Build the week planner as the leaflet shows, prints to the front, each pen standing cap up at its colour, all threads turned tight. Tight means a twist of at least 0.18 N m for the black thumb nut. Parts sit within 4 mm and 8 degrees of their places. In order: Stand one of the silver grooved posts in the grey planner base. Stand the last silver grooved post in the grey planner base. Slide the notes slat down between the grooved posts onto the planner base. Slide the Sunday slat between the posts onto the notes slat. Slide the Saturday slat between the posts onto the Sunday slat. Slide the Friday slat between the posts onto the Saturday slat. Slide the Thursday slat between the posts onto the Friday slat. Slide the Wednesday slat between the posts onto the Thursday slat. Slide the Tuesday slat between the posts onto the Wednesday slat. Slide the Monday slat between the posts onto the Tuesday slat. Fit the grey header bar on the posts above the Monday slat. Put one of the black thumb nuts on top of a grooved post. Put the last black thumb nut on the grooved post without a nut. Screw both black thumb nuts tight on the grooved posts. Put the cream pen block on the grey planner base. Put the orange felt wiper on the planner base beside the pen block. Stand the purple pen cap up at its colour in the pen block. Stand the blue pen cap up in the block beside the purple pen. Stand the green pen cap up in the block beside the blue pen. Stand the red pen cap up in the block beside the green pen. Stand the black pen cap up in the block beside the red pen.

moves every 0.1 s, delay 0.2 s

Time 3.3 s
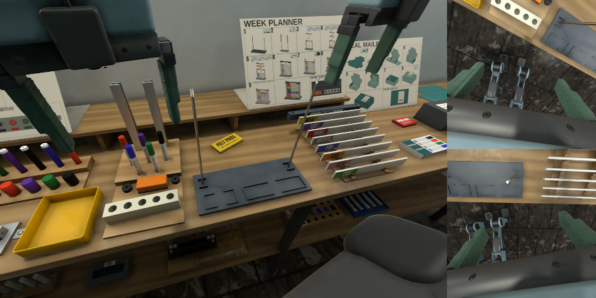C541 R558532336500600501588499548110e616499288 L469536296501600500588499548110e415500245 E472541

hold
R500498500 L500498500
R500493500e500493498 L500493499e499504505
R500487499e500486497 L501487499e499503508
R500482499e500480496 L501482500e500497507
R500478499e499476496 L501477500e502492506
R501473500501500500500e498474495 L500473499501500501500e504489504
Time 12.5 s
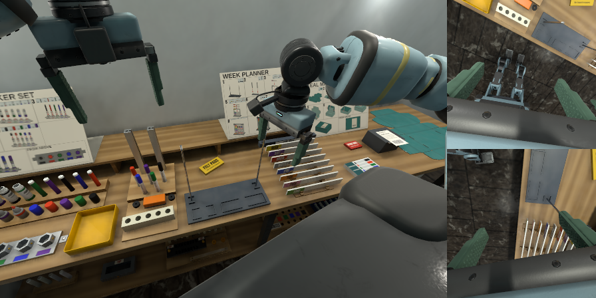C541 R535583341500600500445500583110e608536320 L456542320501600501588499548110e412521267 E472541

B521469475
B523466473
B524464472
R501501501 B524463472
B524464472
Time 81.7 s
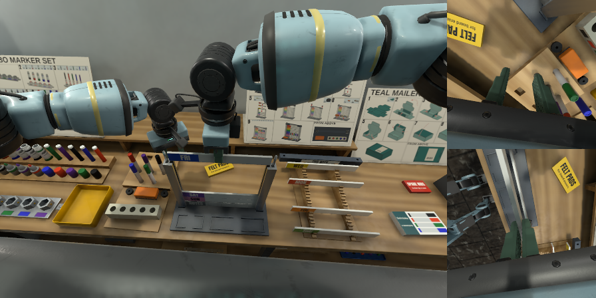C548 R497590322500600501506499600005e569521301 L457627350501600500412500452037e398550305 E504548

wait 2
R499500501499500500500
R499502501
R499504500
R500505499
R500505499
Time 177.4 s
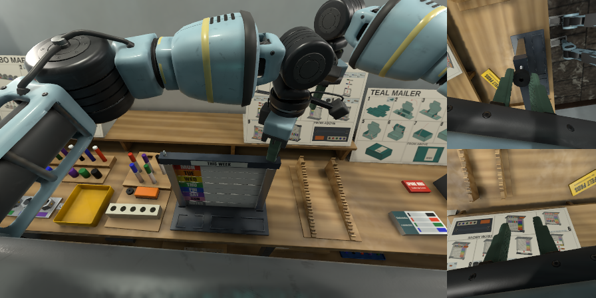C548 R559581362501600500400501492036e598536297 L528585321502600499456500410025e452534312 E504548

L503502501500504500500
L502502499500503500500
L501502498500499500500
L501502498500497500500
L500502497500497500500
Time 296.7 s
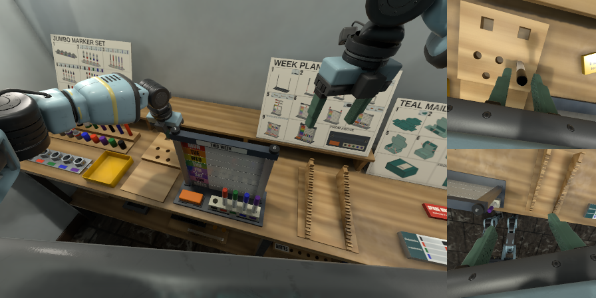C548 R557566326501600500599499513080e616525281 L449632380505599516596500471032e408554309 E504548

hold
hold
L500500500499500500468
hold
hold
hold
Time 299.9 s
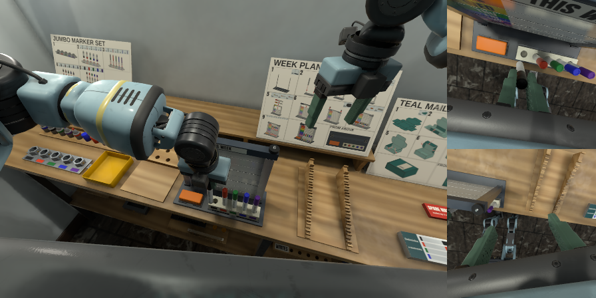C548 R556566326501600500599499513080e616525281 L491616319504599516597500474016e415541311 E504548

L500507502
hold
L500500500
hold
hold
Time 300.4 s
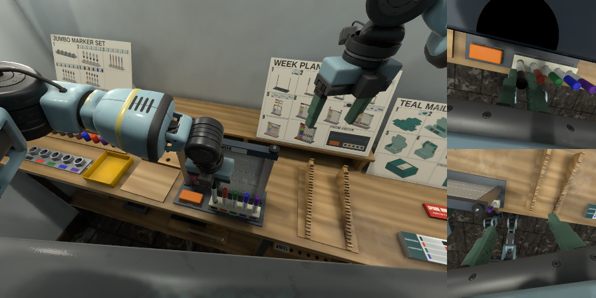C548 R556566326501600500599499513080e616525281 L492620322504599516597500474016e416544312 E504548

hold
L501501500
L502502500
L501504500
L500504500
L500504500
L500505500
L500505500
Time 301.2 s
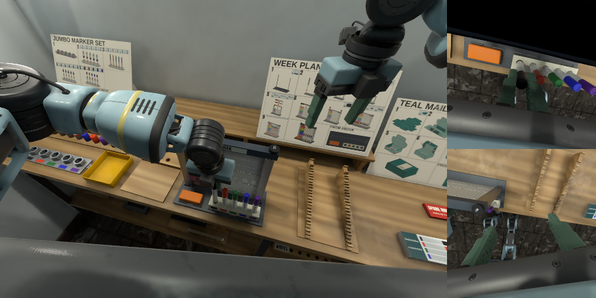C548 R557566326501600500599499513080e616525281 L492622322504599516597500474016e417545312 E504548

L500503500
L500501500
hold
hold
L500506500e501500500
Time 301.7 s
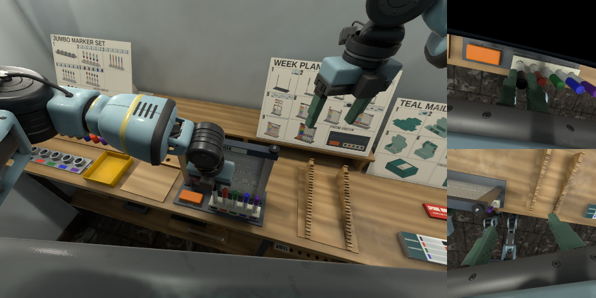C548 R557566326501600500599499513080e616525281 L492624322504599516597500474016e417546312 E504548

L500512500500500499500e501504500
L500515500
L499514501
L500508500
L500502500
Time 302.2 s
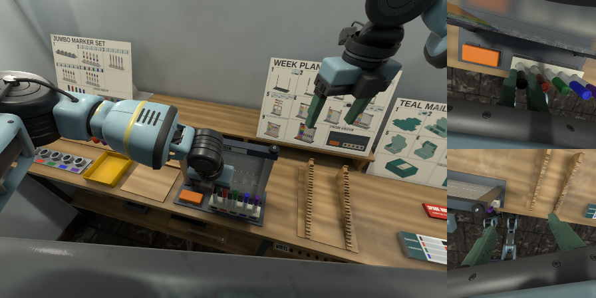C548 R557566326501600500599499513080e616525281 L492629322505599516597499474016e417548312 E504548

hold
hold
L500500500500499500510
L500500500500499500508
hold
hold
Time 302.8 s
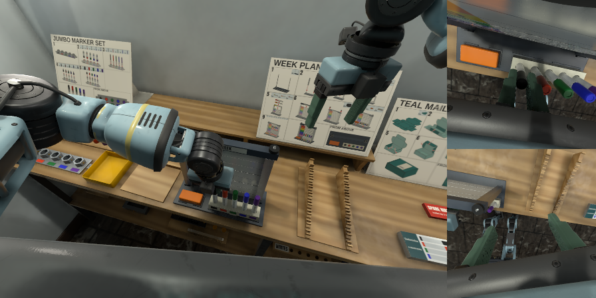C548 R557566326501600500599499513080e616525281 L492630322505599516597499475026e418549312 E504548

L500495500
L500486500
L499480498
L498479492
L496474487500500500540
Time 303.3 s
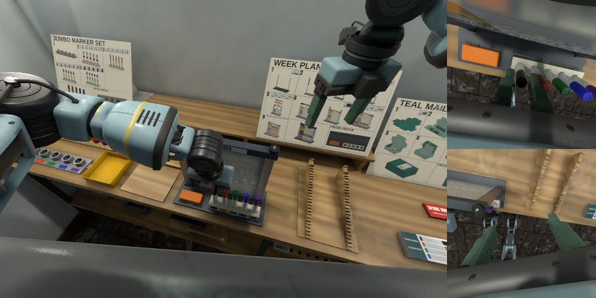C548 R556566326501600500599499513080e616525281 L492626322505599516597499475024e416546312 E504548

L495465482499499500540e492477497
L496456485498497501540e493471496
L498449494496495501539e496470495
L500444503495494501500e498470493
L501442506495494501500e500471493
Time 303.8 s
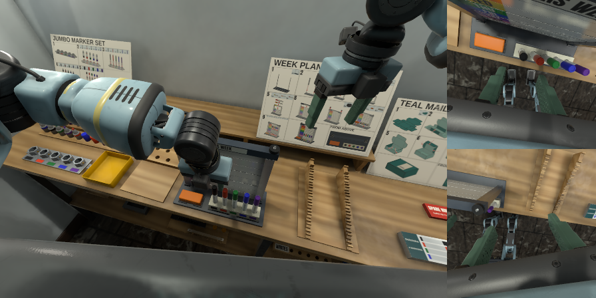C548 R556566326501600500599499513080e616525281 L490607315505599515597499477062e413533310 E504548

L502440507495494501500
L502442507495494502500
L503442507495494501500
L502445506495494501500
L501454505496495501500e508478493
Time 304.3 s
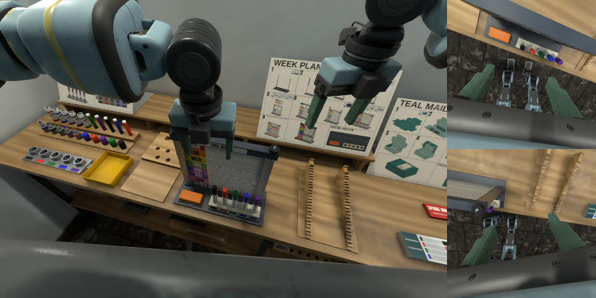C548 R556566326501600500599499513080e616525281 L491575319501600506599499489080e414519306 E504548

L501466504497497500500
L501480503499498500500
hold
hold
L500500500
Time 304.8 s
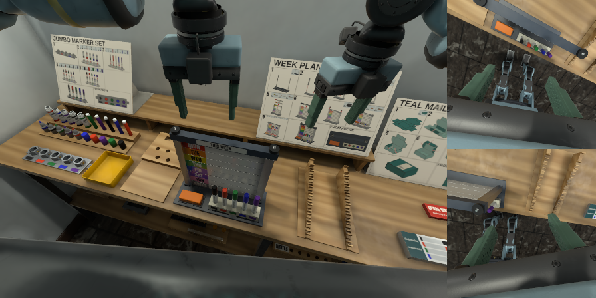C548 R556566326501600500599499513080e616525281 L491556321501600501600499496080e417512304 E504548

hold
hold
hold
hold
hold
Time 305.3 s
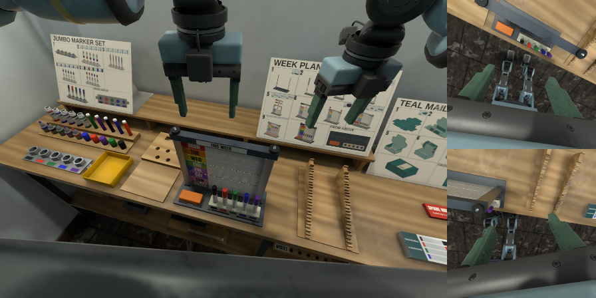C548 R556566326501600500599499513080e616525281 L491556321501600501600499496080e417512304 E504548

hold
hold
hold
hold
hold
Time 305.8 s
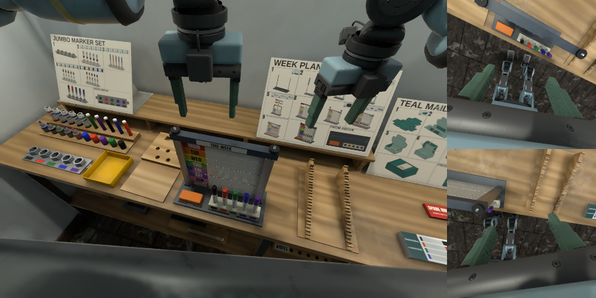C548 R556566326501600500599499513080e616525281 L491556321501600501600499496080e417512304 E504548

done
